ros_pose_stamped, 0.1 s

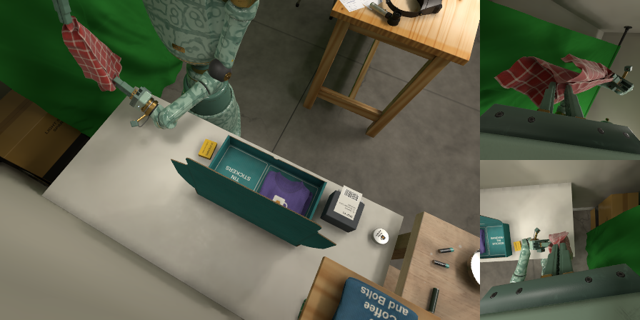R 437 -110 1324, 34 -1 -94, 14 -99 6, 2. L 421 -73 1064, -1 -85 53, 1 53 85, 18. Base. Camera 792 599 1864, -36 -17 -92, -46 89 2
right_pose: {position: {x: 0.4367, y: -0.1096, z: 1.3236}, orientation: {x: 0.982, y: 0.075, z: 0.171, w: 0.019}}
right_gripper: {position: 0.0021}
left_pose: {position: {x: 0.4212, y: -0.0732, z: 1.0639}, orientation: {x: 0.482, y: -0.001, z: -0.006, w: 0.876}}
left_gripper: {position: 0.0185}
base: {forward: 0.0000, left: 0.0000, turn_left: 0.000}

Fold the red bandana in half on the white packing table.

right_pose: {position: {x: 0.4366, y: -0.1094, z: 1.3237}, orientation: {x: 0.982, y: 0.076, z: 0.171, w: 0.020}}
right_gripper: {position: 0.0018}
left_pose: {position: {x: 0.4214, y: -0.0711, z: 1.0675}, orientation: {x: 0.482, y: -0.001, z: -0.006, w: 0.876}}
left_gripper: {position: 0.0105}
